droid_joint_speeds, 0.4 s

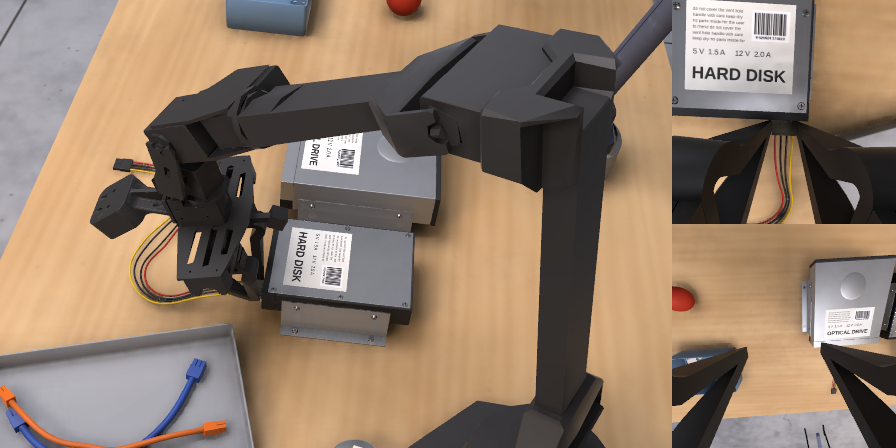R joints 62 24 58 1 95 59, 281 -41 210, 0 3 -100, -6 100 3, 66. L joints 27 13 112 9 69 26, 335 296 38, -28 -2 -96, -5 100 0, 22. Camera 220 817 719, 5 -67 -74, -99 -15 7

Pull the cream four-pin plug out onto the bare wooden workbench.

[0.00, 0.00, 0.00, 0.00, 0.00, 0.00, 0.00, -0.03, 0.04, -0.08, -0.01, 0.03, -0.01, 0.84]
